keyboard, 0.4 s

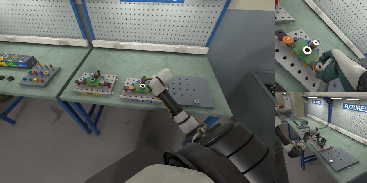R 114 587 521, 0 100 0, -7 0 100, 29, tips 14 25 125, 24 68 126, 6 69 125, -10 40 65, -21 39 59. Base. Head -30 50. Camera 1535, 0 77 64, 100 0 0

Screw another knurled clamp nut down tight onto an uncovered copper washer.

> f1 s1 q2 x17 thumb 1 7 -2 index -1 -4 0 middle 0 -5 0
